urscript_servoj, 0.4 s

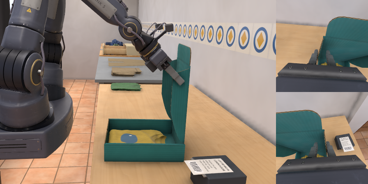R joints -73 44 -66 116 34 6 -8, 529 -105 284, 71 -4 -70, -7 -100 -1, 29. L joints -66 39 -59 114 36 5 -20, 544 101 283, 70 -3 -71, -4 -100 0, 28. Torso joints 580. Base. Camera 274 -937 458, 14 96 -25, 99 -14 3
servoj([-1.2828, 0.7611, -1.1593, 2.0249, 0.5869, 0.1040, -0.1443]) # right
rq_move(188) # right
servoj([-1.1555, 0.6851, -1.0371, 1.9858, 0.6309, 0.0888, -0.3497]) # left
rq_move(190) # left
set_torso([0.580])
set_base([0.000, 0.000, 0.0000])

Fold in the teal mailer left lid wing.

servoj([-1.2718, 0.7427, -1.1317, 2.0210, 0.5730, 0.0998, -0.1635]) # right
rq_move(189) # right
servoj([-1.1406, 0.6691, -1.0044, 1.9820, 0.6180, 0.0873, -0.3679]) # left
rq_move(191) # left
set_base([0.000, 0.000, -0.0001])
